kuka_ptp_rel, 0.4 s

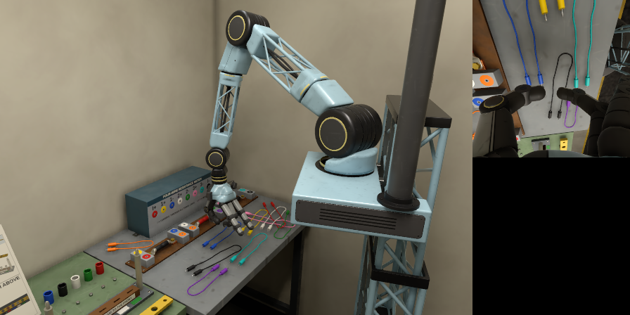R joints 36 54 10 122 -37 12 -149, 495 -211 105, -7 6 -100, -91 40 9, 19, tips 0 -22 158, 30 123 158, 0 20 160, -30 123 158. Torso joints 736. Base. Camera 78 1042 832, 26 -91 -32, -96 -28 1

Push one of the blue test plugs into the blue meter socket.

PTP_REL {A1 5.68, A2 7.37, A3 5.37, A4 -4.66, A5 -8.55, A6 0.63, A7 0.04}
GRIP(19.3)
SET_torso({t1 1.0})
